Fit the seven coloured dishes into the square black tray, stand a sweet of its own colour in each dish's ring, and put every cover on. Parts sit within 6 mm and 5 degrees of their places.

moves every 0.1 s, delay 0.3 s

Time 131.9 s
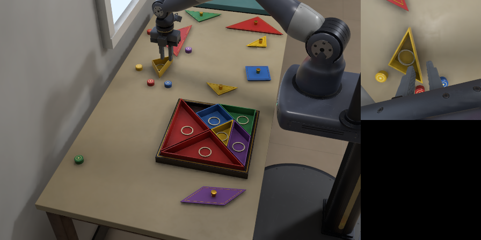C543 R480756611500600500593500464024e540646576

hold
R501508499
R501516499
R501518499
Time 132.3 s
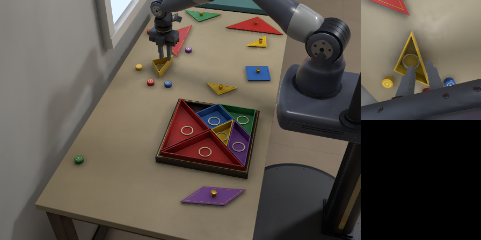C543 R479757613501600500591500458024e539650578

R500514500
R501510500
R501506500
hold
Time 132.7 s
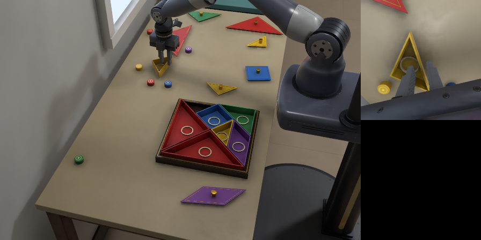C543 R479763613501600500591499458024e538653578

hold
R500499500500500501476
hold
hold
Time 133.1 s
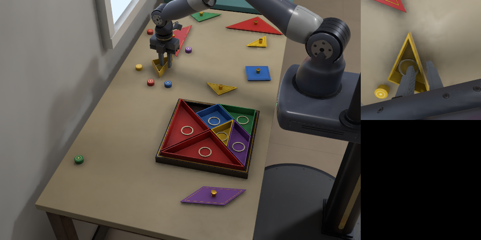C543 R479766613501600500591500458024e537655579

hold
hold
hold
hold
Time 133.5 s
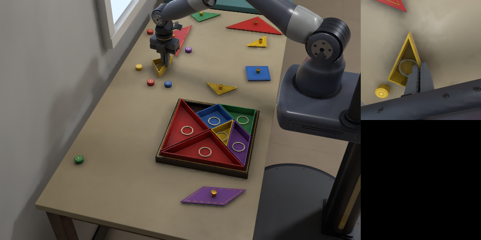C543 R479766613500600500591500458003e537655579

hold
R501494499
R502486498500499500500
R505471493500494500500
R509461485500488500500
R514465473500480500500
R518477464500472500500
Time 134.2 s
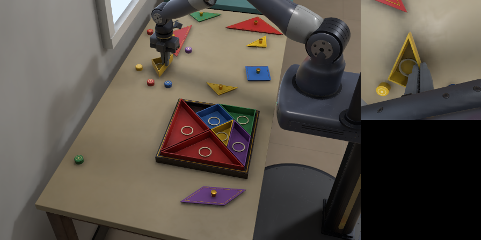C543 R479763613500600500591500459003e538653578

R521487458499467500500
R522494457499466500500
R522498457499466500500
R523499457500466500500
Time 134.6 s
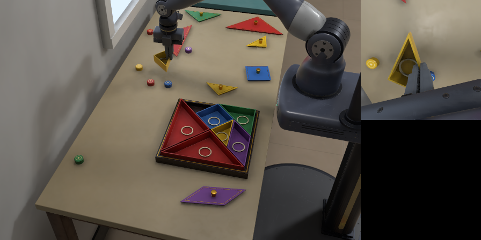C543 R485750602499600501599501487003e543637571

R523499457500466500500
R523499457499466500500
R522500457499466500500
R522500457499466501500
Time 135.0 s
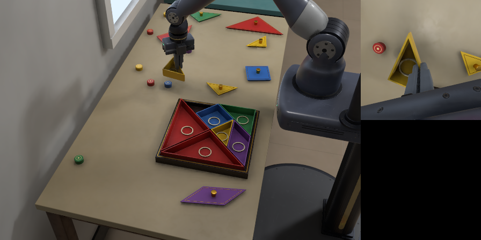C543 R494748584499600500593501538003e547627562

R522501459499468501500
R520502462499470500500
R516505469500475500500
R513507476500481500500
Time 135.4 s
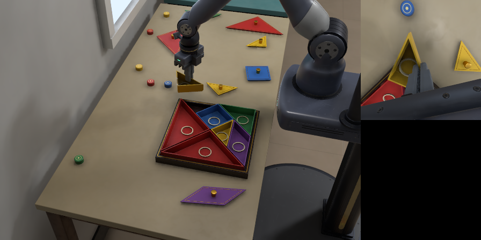C543 R504749565499600499562502579003e551620553

R508505488499490500500
hold
R501500500
hold
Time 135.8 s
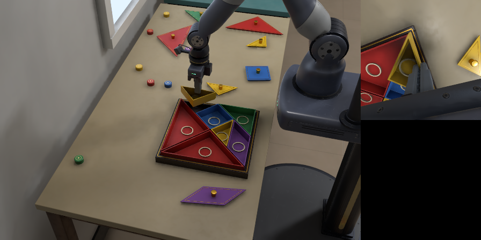C543 R511751551499600499528502596003e552618545

hold
hold
R500503501
R500509501
R501515501
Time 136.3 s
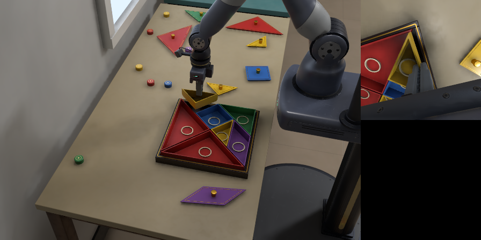C543 R512751550499600498526503597003e552618545

R501519500
R501518500
R501515500
R501510500
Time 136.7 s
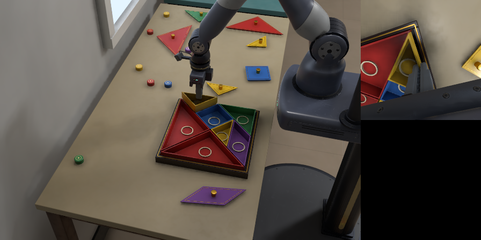C543 R512757550499600498526503597003e549620546

R500506500
R500502500
hold
hold
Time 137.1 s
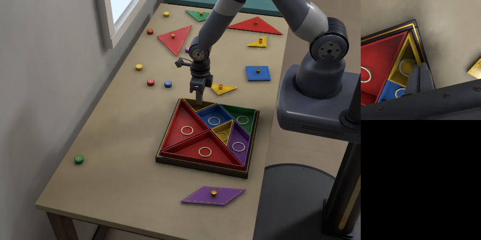C543 R512763550499600498526502597003e544625546

R501500501501500500512
hold
hold
hold
R501495500
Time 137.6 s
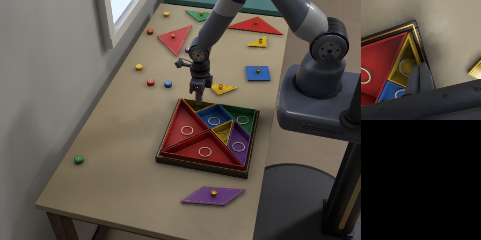C543 R512763550499600498526502597007e544626546

R501486500
R495481508
R484480521
R474485533500501500531
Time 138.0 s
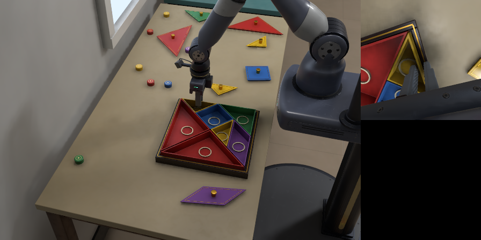C543 R512763550499600499526502597015e544625546

R470492538500502500500
R469497540501503500500
R469499540
R469502539501502500500
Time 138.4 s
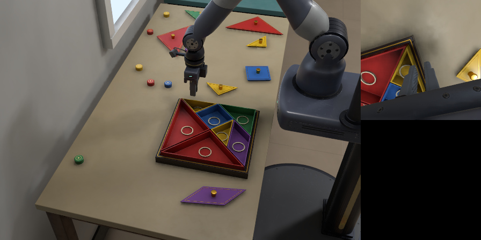C543 R505755558499600499526502596021e547623550

R470505539501502500500
R474510533
R481516525501501501500
R490515514
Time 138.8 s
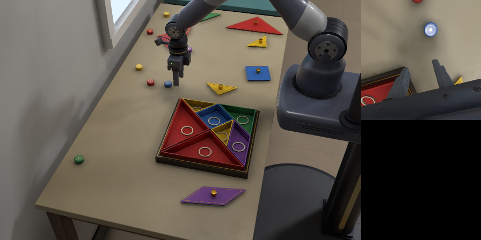C543 R491755575500600499530501596046e543630558

R497507505
hold
hold
hold
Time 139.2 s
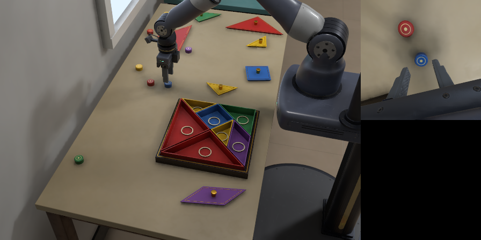C543 R482761586499600500531500595046e538641564

R501506500
R501512500
R501515500
R500514500
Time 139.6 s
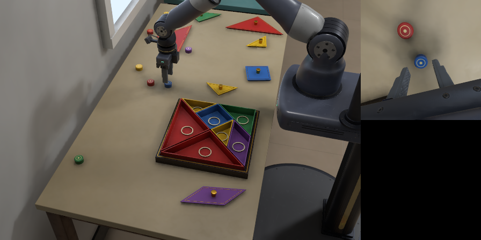C543 R482761586499600500531500595046e537641564

R500510500
R501506500
R502502500
hold
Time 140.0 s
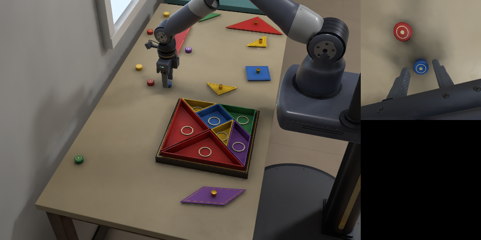C543 R482768586499600500531500595046e535645565

hold
R500499500500500500481
hold
hold
hold
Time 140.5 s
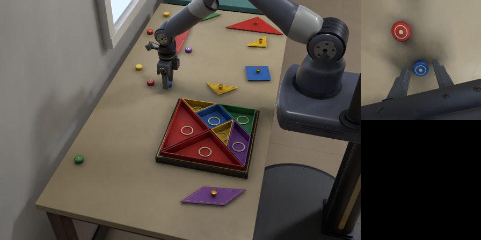C543 R482769586499600500531500595046e535646566

hold
hold
R501494500
R502486499
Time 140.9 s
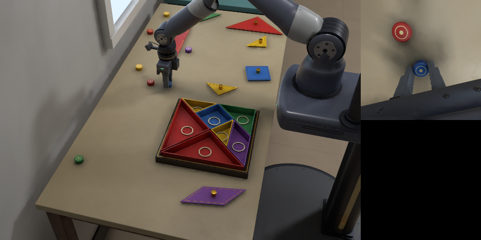C543 R482769586499600500531500595029e535646565

R506471493
R512461484
R521464472
R529477463500499500500
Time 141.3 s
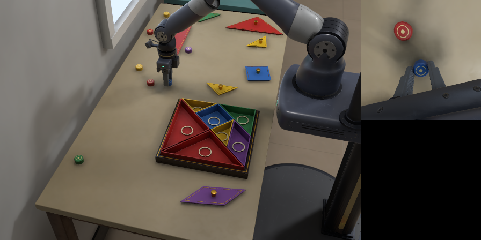C543 R482765586499600500531500595029e536644565

R532489458
R533496457500499499500
R534499456
R533499456499499500500
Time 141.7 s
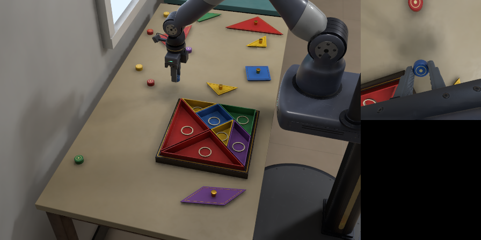C543 R492752573499600501530500595029e543629558

R533499455499498500500
R533500456
R533501457500499500500
R532502458
